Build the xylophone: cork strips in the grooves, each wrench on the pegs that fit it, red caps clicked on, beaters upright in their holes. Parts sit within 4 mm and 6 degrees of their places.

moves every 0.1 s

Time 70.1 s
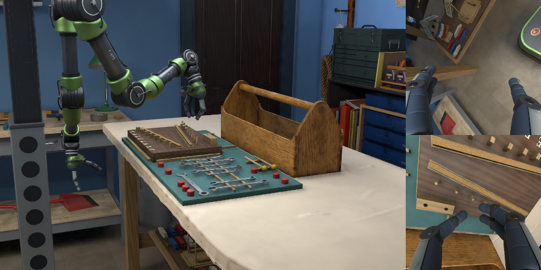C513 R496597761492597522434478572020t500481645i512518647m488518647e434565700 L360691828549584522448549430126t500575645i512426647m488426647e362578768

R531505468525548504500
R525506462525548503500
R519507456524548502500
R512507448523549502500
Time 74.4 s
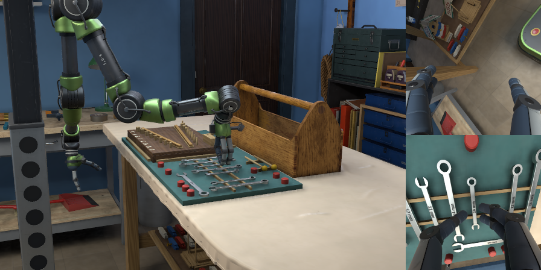C513 R521620670504599491537490408020t500481645i512518647m488518647e440570663 L360691828549584522448549430126t500575645i512426647m488426647e362578768

R499521496505501501500
R499522497504501501500
R499519498
R499515499
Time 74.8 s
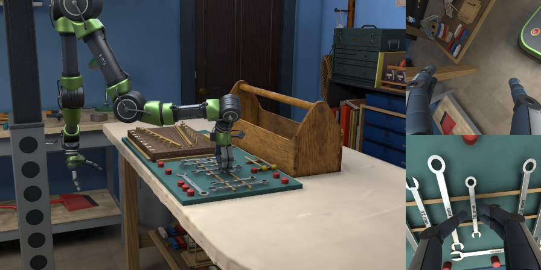C513 R521627669502600495536495407020t500481645i512518647m488518647e440570662 L360691828549584522448549430126t500575645i512426647m488426647e362578768

R499511500
R499507500
R499504500
hold
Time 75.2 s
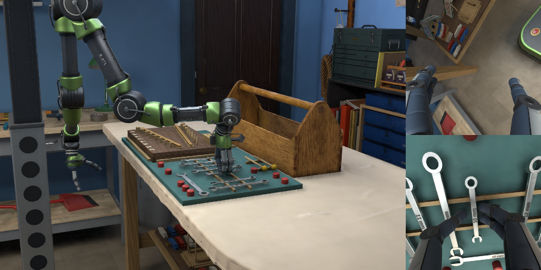C513 R521630669502600495536495407020t500481645i512518647m488518647e440570661 L360691828549584522448549430126t500575645i512426647m488426647e362578768

hold
Rt500503500i500495500m500496500
Rt500504500i500494500m500495500
Rt500504500m500495500
Rt500504501i500494500m500495500
